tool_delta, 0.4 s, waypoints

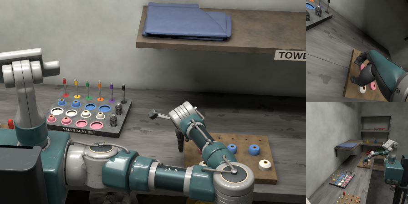R 121 966 1182, 0 100 3, 26 -3 96, 42, tips 15 18 124, 23 75 125, 6 75 125, -10 40 66, -21 39 60. Base. Camera 1058, 1 56 83, 100 -2 0

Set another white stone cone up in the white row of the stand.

R414470504500499512499t500500500m500500500r500500499l500500500
